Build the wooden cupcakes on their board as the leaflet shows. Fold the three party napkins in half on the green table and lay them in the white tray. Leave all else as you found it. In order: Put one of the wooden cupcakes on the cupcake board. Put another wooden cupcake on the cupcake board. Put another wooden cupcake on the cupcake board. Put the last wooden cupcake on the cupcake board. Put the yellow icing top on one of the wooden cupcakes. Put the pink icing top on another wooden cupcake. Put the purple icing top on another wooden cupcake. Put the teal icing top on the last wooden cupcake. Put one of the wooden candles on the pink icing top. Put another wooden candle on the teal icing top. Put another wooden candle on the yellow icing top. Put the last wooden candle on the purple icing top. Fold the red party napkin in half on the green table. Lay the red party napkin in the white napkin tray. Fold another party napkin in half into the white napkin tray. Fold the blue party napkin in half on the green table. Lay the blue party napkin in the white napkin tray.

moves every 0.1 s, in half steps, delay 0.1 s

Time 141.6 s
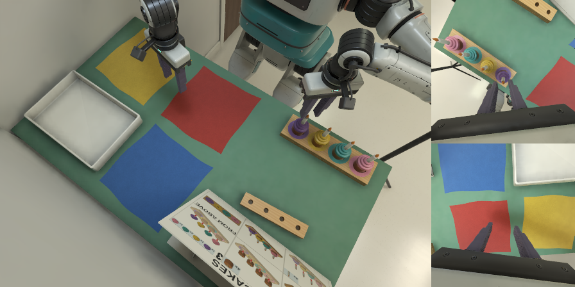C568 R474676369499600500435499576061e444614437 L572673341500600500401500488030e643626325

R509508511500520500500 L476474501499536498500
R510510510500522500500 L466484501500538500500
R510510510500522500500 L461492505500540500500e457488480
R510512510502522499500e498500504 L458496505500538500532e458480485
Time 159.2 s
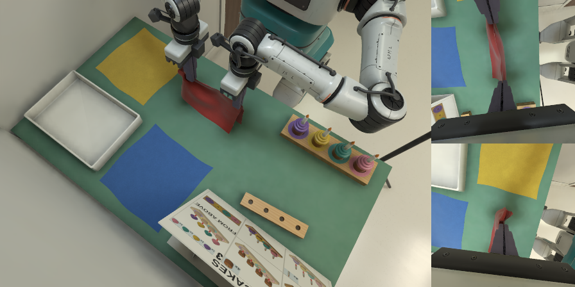C568 R486677374499600500556501583002e444613436 L521677350500600499556500583002e587624318

hold
hold
hold
hold
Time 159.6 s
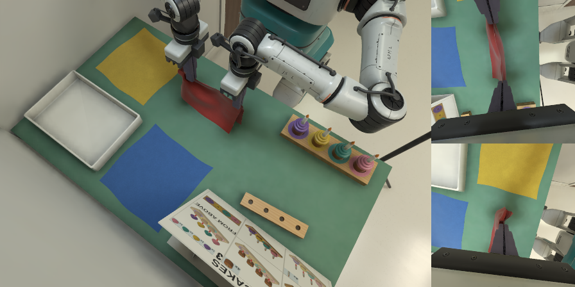C568 R486677374499600500556501583002e444613436 L521677350500600499556500583002e587624318

R501502502 L500502503
R504504502502502499500 L501506504
R505510506 L503510508
R507514509 L507514509
R511520517 L512520516
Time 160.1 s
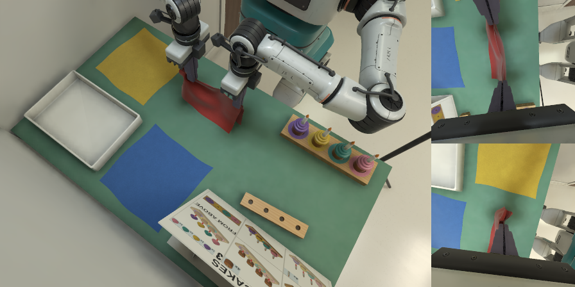C568 R487678375500600500557500582002e444614436 L521678352500600499556501583002e587624318

R514524522 L514524522e504504499
R517526525 L517526525
R519526528 L518526526
R521526530 L521526530
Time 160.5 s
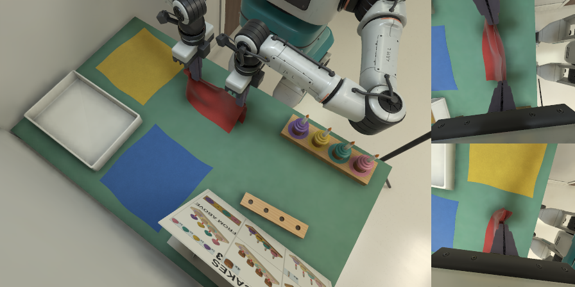C568 R489683379500600500557500582002e443616438 L524683356500600499556501583002e588626318

R522526531 L520526532
R521526530 L520528532
R521528530e495504509 L521528530
R521530530e497508505 L519528528
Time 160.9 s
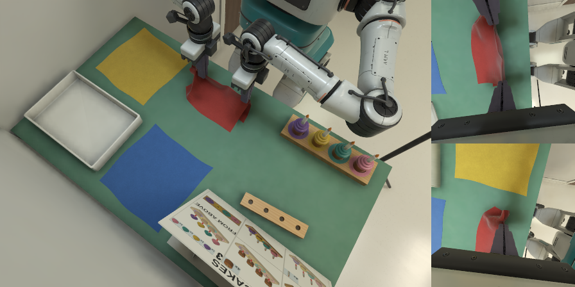C568 R494689386500600500557500582002e442619440 L528689362500600499556501583002e588629318

R519530528e497512505 L519530528
R518532526e495516506 L518532526
R516532523 L517534525
R513530520 L513530520
